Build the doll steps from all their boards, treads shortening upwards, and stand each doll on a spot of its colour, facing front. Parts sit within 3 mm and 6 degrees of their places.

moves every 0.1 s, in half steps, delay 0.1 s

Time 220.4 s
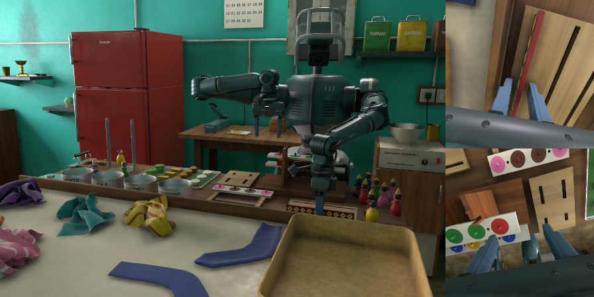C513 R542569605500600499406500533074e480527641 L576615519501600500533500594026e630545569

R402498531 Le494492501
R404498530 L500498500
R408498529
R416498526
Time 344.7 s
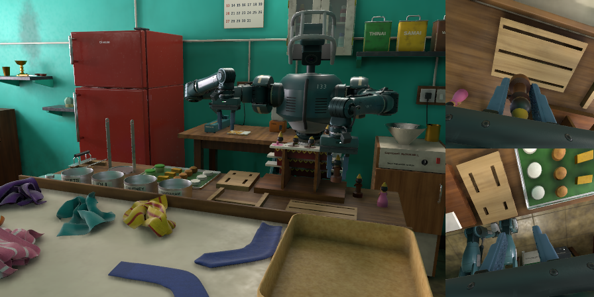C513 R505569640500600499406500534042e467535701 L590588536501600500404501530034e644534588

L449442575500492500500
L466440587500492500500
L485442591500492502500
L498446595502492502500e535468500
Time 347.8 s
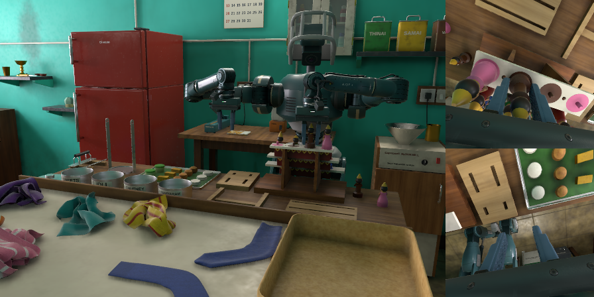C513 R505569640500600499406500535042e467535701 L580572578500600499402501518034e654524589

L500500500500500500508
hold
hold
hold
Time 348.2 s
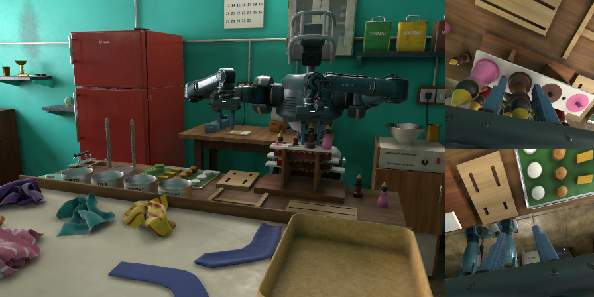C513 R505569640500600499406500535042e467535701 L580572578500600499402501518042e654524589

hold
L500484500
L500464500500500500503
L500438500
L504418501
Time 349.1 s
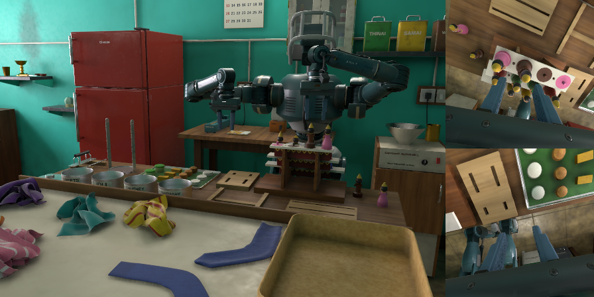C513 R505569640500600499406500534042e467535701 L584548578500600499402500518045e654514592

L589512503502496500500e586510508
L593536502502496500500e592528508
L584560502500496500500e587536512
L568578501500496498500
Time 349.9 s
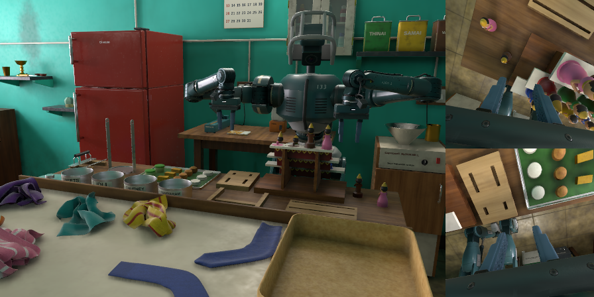C513 R505569640500600499406500535042e467535701 L615572580500600500401500513045e687524597

L541592501
L537582500500498500500
L529564500
L518540500
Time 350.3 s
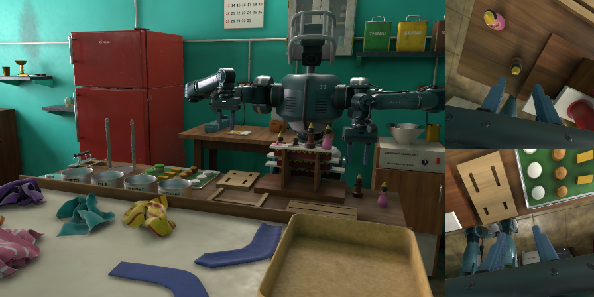C513 R505569640500600499406500535042e467535701 L624592580500600500401500512045e695534600

L508520500
hold
hold
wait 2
L499514494
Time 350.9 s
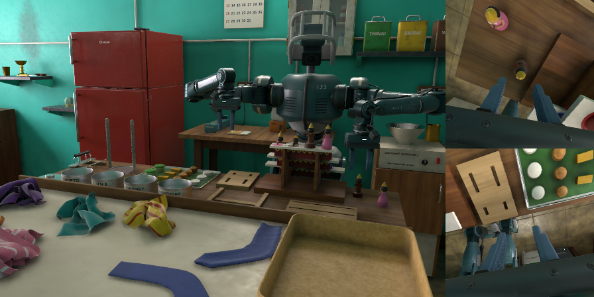C513 R505569640500600499406500535042e467535701 L626596580500600500401500512045e697536602

L497534488500502500500
L498556490
L499570494
L500568498
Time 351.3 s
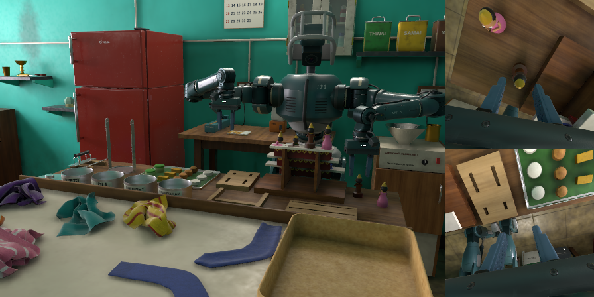C513 R505569640500600499406500534042e467535701 L625603578500600500401500513045e696539601

L500558500
L500542500
L500528500
L500514500
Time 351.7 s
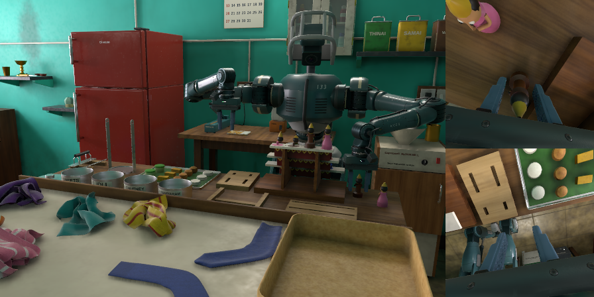C513 R505569640500600499406500534042e467535701 L625616578500600500401500513045e695544600

hold
hold
L500498500500500500460
L500500500500500500460
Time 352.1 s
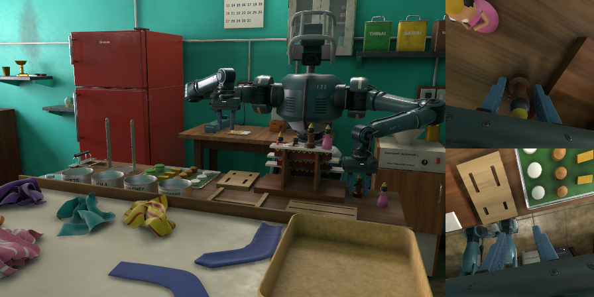C513 R505569640500600499406500535042e467535701 L625617578500600500401500513045e695545600

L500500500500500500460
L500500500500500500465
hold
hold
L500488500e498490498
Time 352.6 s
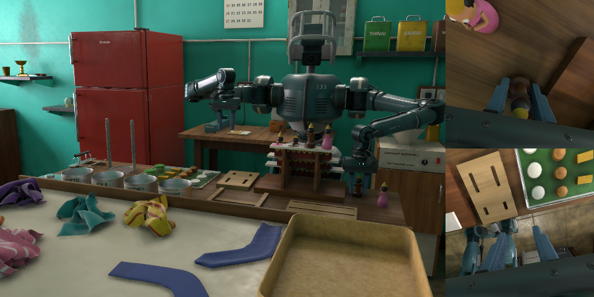C513 R505569640500600499406500535042e467535701 L625617578500600500401500513034e695544600

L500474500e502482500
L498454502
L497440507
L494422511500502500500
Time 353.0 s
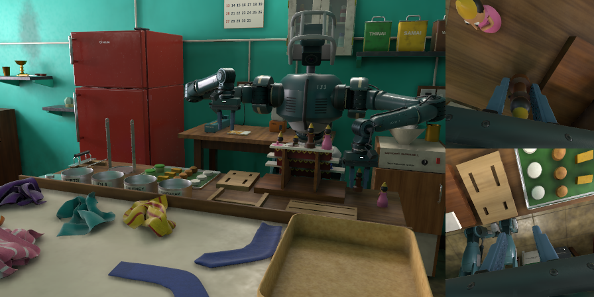C513 R505569640500600499406500535042e467535701 L625610579500600500401500513035e695541600

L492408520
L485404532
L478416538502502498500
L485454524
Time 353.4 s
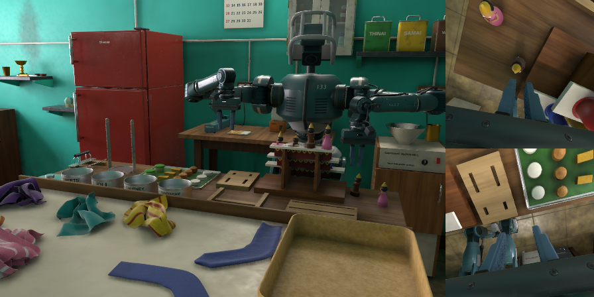C513 R505569640500600499406500535042e467535701 L622590584500600500401500514010e696535601

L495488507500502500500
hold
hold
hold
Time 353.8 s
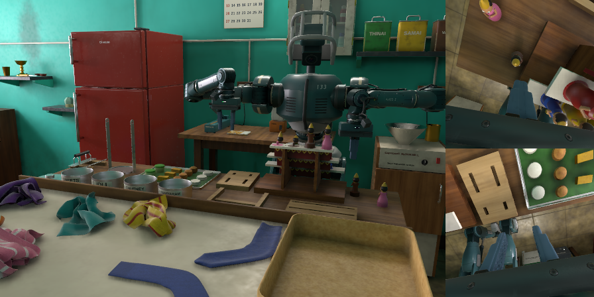C513 R505569640500600499406500534042e467535701 L621587586501600500401501515000e695533600

L500500500
L502502500500506500540
L502504498500514500540
L503508495500528500540
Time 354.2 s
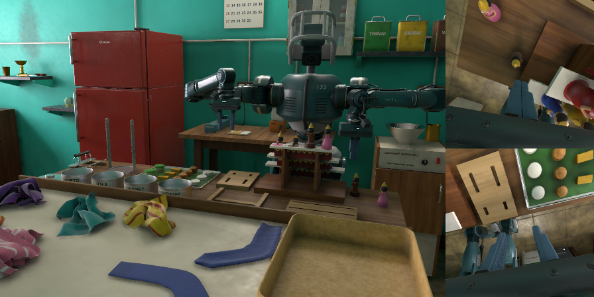C513 R505569640500600499406500534042e467535701 L621587586501600500402501518004e695533600

L507512492500544500536
L508516492500554500500
L508516492500560500500
L508518490500564500500
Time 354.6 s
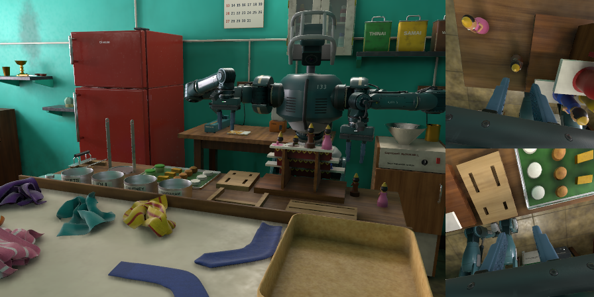C513 R505569640500600499406500534042e467535701 L622590584500600500414500551040e696535601

L508518490500564500500
L508516490500562500500e507500505
L508516490500558498500
L507514492500548498500
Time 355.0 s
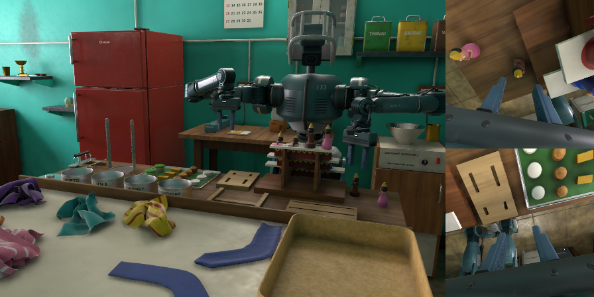C513 R505569640500600499406500535042e467536701 L624594582500600500446500584044e697536601

L505510495500536500500
L503504497500520500500
L502502500500508500500
hold
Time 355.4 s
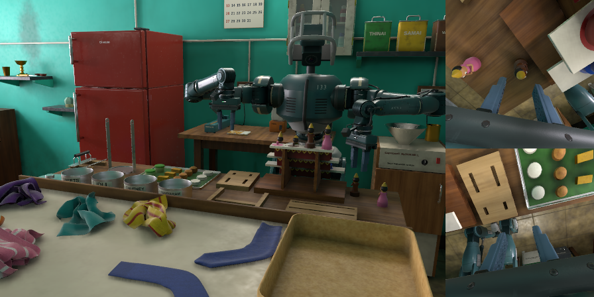C513 R505569640500600499406500535042e467536701 L625595581501600500467500595044e697537602

hold
hold
L496488499
L491482498500502500500
L489506498
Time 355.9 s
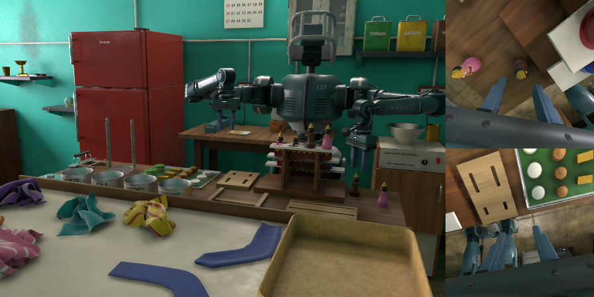C513 R505569640500600499406500535042e467536701 L625595581501600500467500595044e697537602

L491542498500502500500
L496568499
L500580498
L500574500e493524497
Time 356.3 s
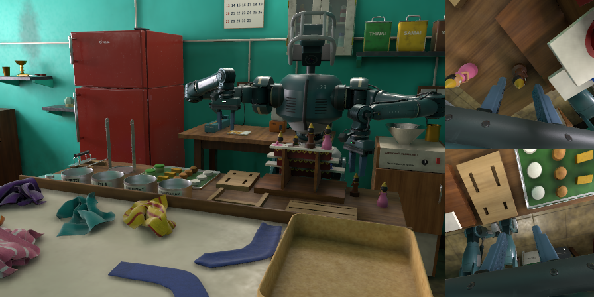C513 R505569640500600499406500534042e467536701 L623602581501600501469500595044e695540600

L500560500e493516497
L500544500
L500528500
L500514500
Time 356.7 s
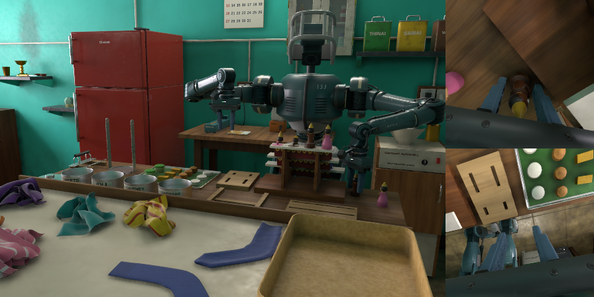C513 R505569640500600499406500534042e467535701 L623616581501600501469500595044e694544600

L500504500
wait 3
L500500500500500500460
L500500500500500500460
L500500500500500500460
hold
hold
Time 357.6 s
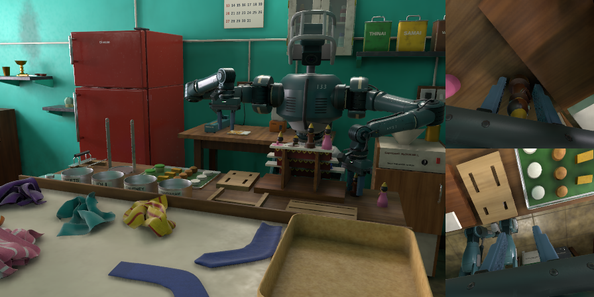C513 R505569640500600499406500535042e467535701 L623617581501600500469500595044e694545600

hold
L500500500500500500462
hold
hold
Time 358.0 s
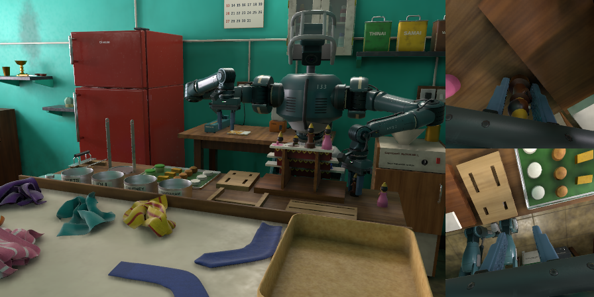C513 R505569640500600499406500535042e467535701 L623617581501600500469500595034e694545600

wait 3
L500486500
L500472500
L500454500
L497438503
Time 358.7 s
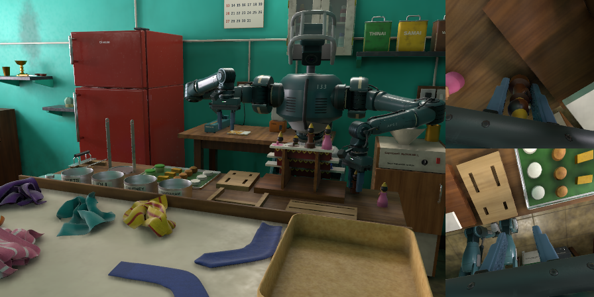C513 R505569640500600499406500535042e467535701 L623613581501600500469500595034e694544600

L493416506500502500500
L490404510500504500500
L483398516500506500500e489456494
L476398520500508500500
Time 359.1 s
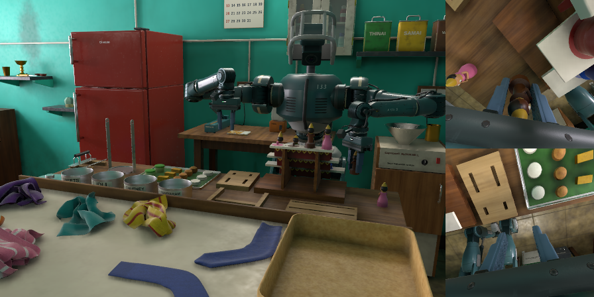C513 R505569640500600499406500535042e467535701 L622594582500600500471500596034e695538600

L468398523500512498500
L462402525502514498500
L456404524502514500500
L450406525500516500500e449450485
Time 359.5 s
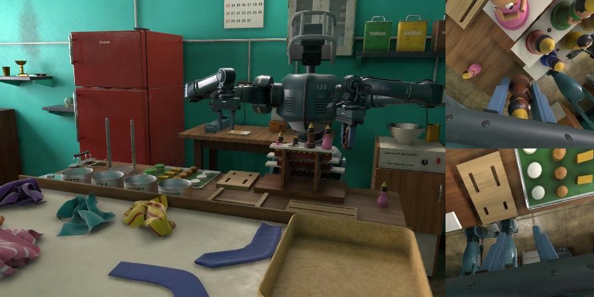C513 R505569640500600499406500535042e467535701 L614572587501600500480500598034e689529597

L438418526500520500500e439450485
L426430525500524500500
L411444516500528500500
L401460506500532500500e404460493
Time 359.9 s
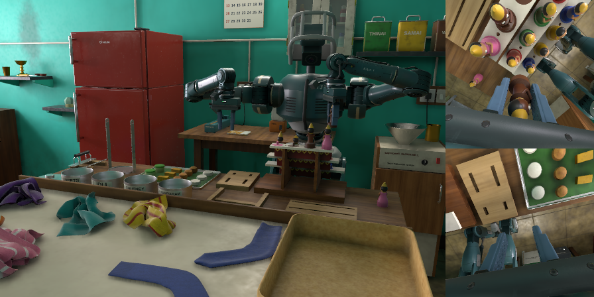C513 R505569640500600499406500535042e467536701 L599554592501600500496500600034e674518593

L398472492502534502500e404458501
L401482479500532502500e406476502
L415510470498526502500e418502500
L431540466498522500500e436520498
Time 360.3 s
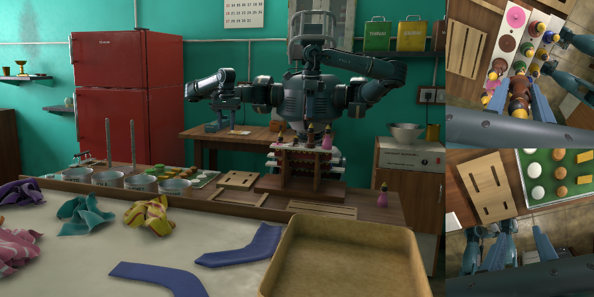C513 R505569640500600499406500535042e467535701 L577549590501600501520499598034e652511592

L448564468500516500500e454534494
L464580475500510502500e474538492
L478570482498506502500e486534493
L487546488498504500500
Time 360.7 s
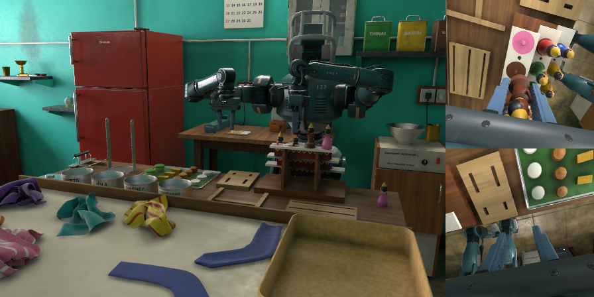C513 R505569640500600499406500534042e467535701 L567563584501600501531499595034e641517591

L495524495
hold
L500500500
hold
hold
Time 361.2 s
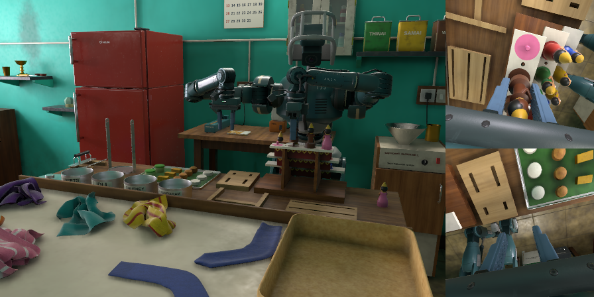C513 R505569640500600499406500535042e467536701 L566568583501600500532500595034e640520591

L500502498500502502500
L500504498
L500506500500502502500
L500510500
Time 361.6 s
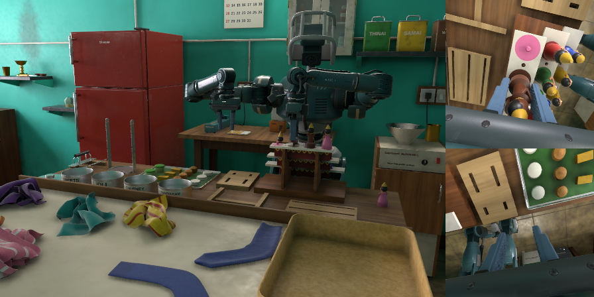C513 R505569640500600499406500535042e467536701 L566568583500600500533500594034e640521591

L500512500
L500512500
L500510500
L500510500
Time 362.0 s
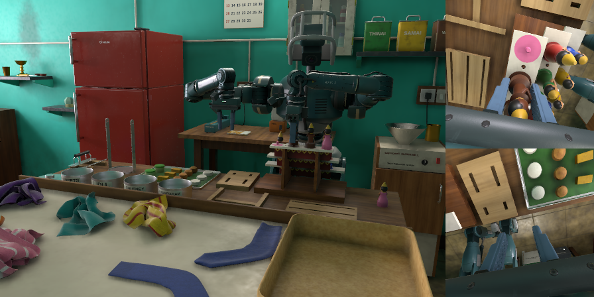C513 R505569640500600499406500534042e467536701 L566571583500600500534500594034e640522590

L500508500
L500506500
L500502500
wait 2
L500502500500500500510
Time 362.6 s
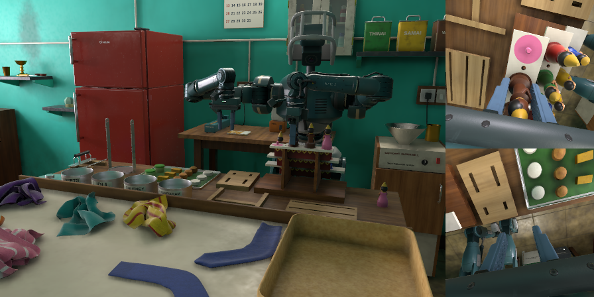C513 R505569640500600499406500535042e467536701 L566572583500600500533500594034e640523590

L500502500500500500508
hold
hold
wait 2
L500484500
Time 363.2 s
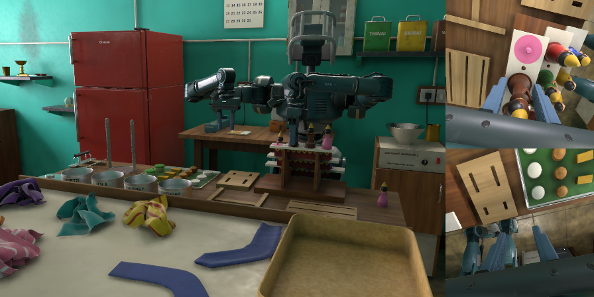C513 R505569640500600499406500535042e467536701 L566572583500600500533500594042e640523590

L500462500500500500503
L502434500
L504414499500498500500
L512410497500490500500e503452514
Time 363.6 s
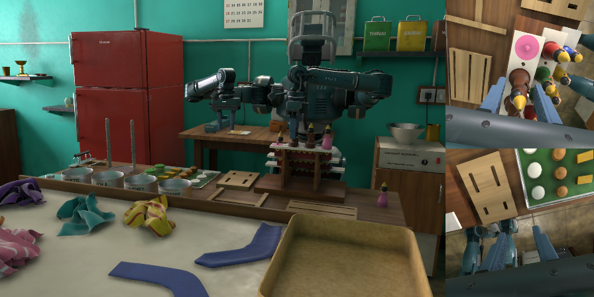C513 R505569640500600499406500535042e467536701 L566564583500600500534500594045e640519591

L525416492500482500500e513452513
L551440482500464500500e538470504
L574468473500446500500e563484498
L589492468502436500500e579494497
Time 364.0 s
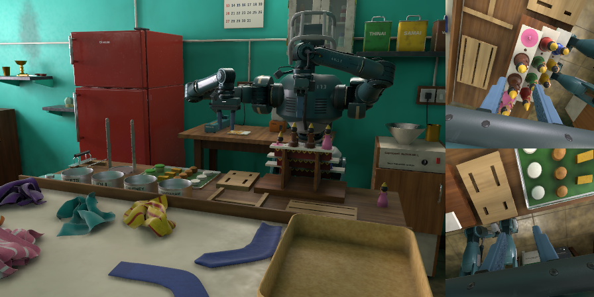C513 R505569640500600499406500535042e467536701 L572547581499600500518500598045e644511593

L599504464502428498500e586502499
L600514463500426498500e589508503
L599522466500428500500e590516507
L595540467500432500500e584522510
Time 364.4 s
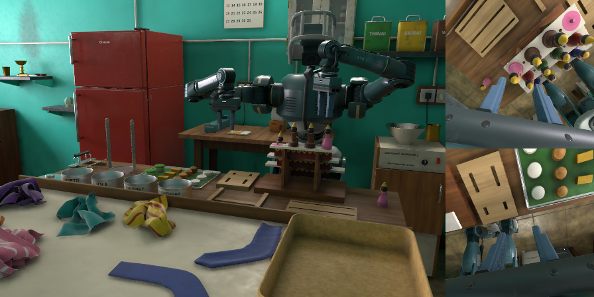C513 R505569640500600499406500534042e467535701 L593547574500600500466500594045e663511593

L585558469502438500500e574528510
L574572473502444498500
L566580475500450498500
L563584478500454500500
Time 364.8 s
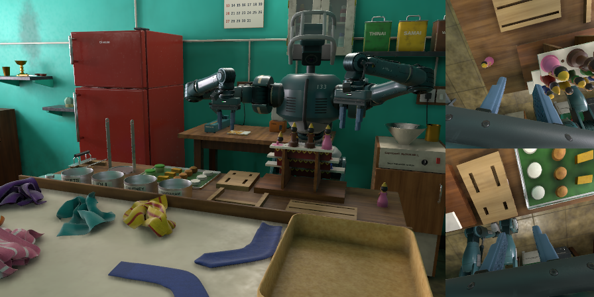C513 R505569640500600499406500535042e467535701 L612559567500600500426500568045e680517596

L563586478500454500500
L563586478500454500500
L561584478500456500500e541530518
L559582479500458500500
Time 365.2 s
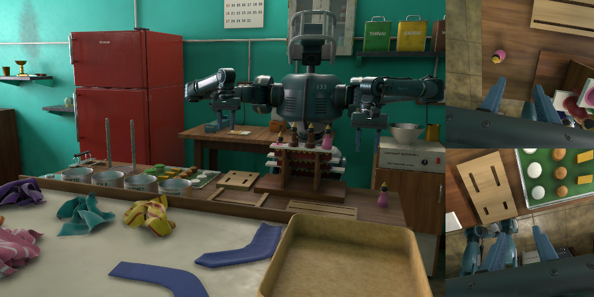C513 R505569640500600499406500534042e467535701 L626577562500600500407500538045e691526599

L553574480500460500500
L542556485500470500500
L526536490500482500500
L513518495500490500500
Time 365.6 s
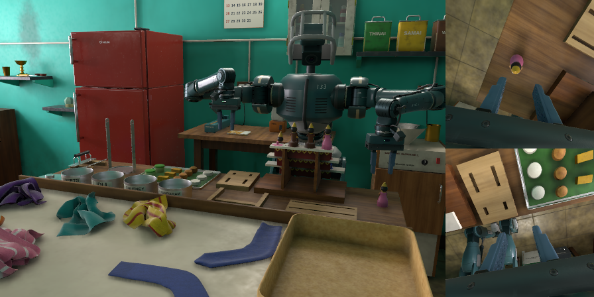C513 R505569640500600499406500534042e467535702 L637593558500600501400500510045e698532602

hold
hold
hold
hold
L499514494
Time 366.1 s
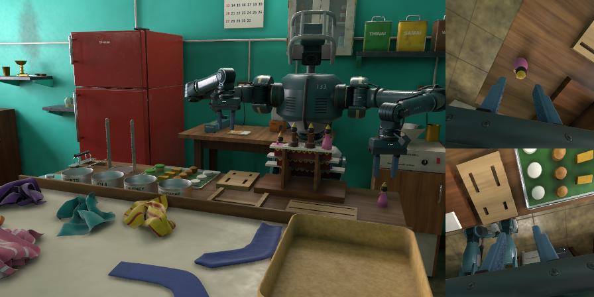C513 R505569640500600499406500535042e467535702 L639596558500600501400500505045e699533603

L497534486
L499558488
L499572494
L500570498e492520493
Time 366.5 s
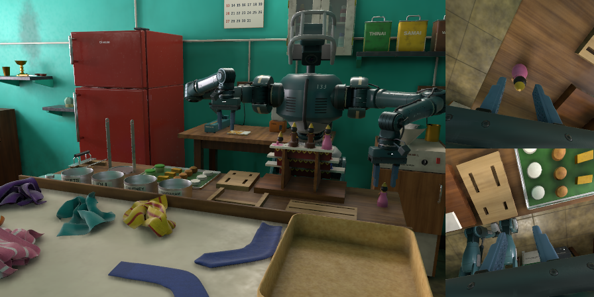C513 R505569640500600499406500535042e467535701 L639605556500600501400500505045e697535601

L500558500e490512492
L500542500
L500526500
L500514500
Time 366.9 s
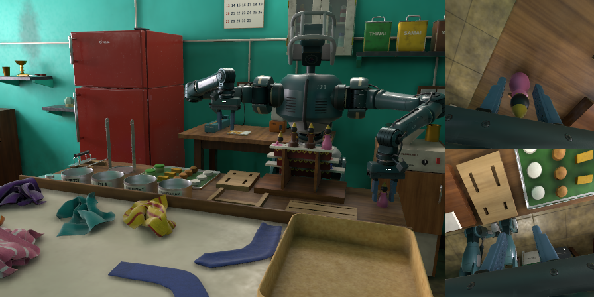C513 R505569640500600499406500535042e467536701 L639616556500600501400500506045e695539600

hold
hold
hold
L500500500500500500460
L500500500500500500460
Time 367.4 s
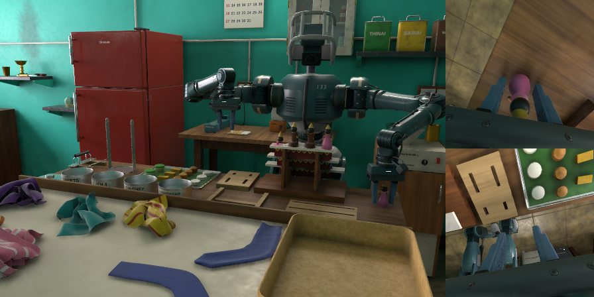C513 R505569640500600499406500535042e467535701 L639617556500600501400500506044e695540600

L500500500500500500460
hold
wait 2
L500486500
L498472500
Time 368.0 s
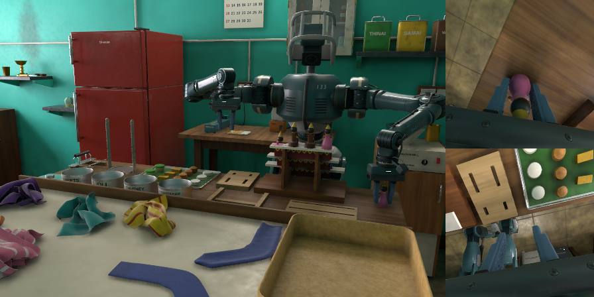C513 R505569640500600499406500534042e467535701 L639618556500600501400500506034e695540600

L492454508
L483440518500502500500
L474422528500504500500
L465414536500504500500
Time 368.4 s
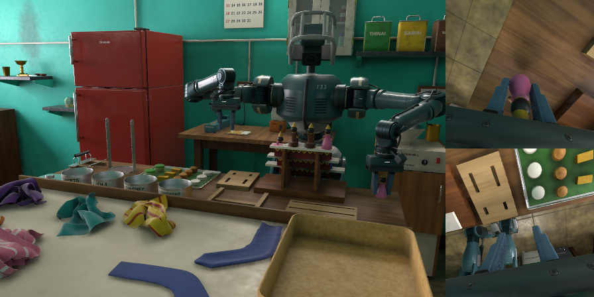C513 R505569640500600499406500535042e467535701 L637608557500600500400500506034e696537601

L456412541500504500500e489460496
L450414544502506500500e482462492
L448410544502506500500e477464491
L447414540502506500500e469462488
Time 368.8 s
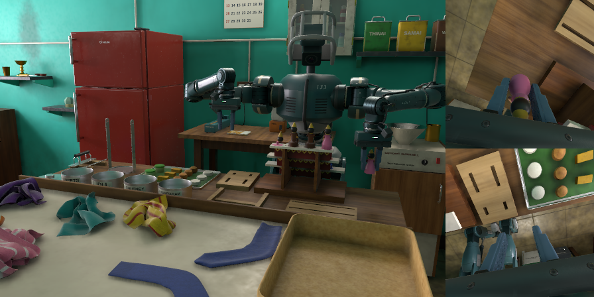C513 R505569640500600499406500535042e467535701 L627589566500600500400500510034e694529600

L445414539500506500500
L443414537500506500500
L438414536500506500500
L434420535500506500500
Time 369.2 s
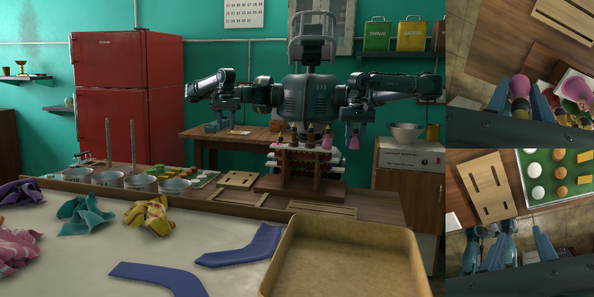C513 R505569640500600499406500535042e467536701 L615569575500600500401500514034e686521598

L424432537500506500500
L414444537502508500500e424458490
L405456533502510500500e412462493
L400466528500510502500e403470495
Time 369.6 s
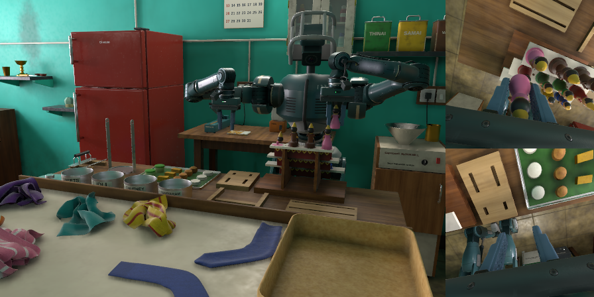C513 R505569640500600499406500535042e467535701 L599554582501600500402501519034e671511595

L396472523500508502500e400478500
L394474519500508502500e397480506
L394482511498508500500
L395494505498510500500
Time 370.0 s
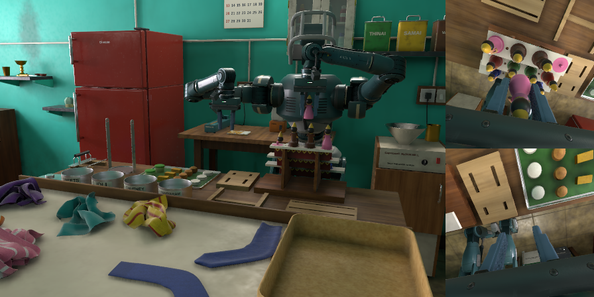C513 R505569640500600499406500535042e467535701 L576547588501600501403500526034e649506595

L410524501500508502500
L430552497500506502500
L454576494
L474588495e482538492
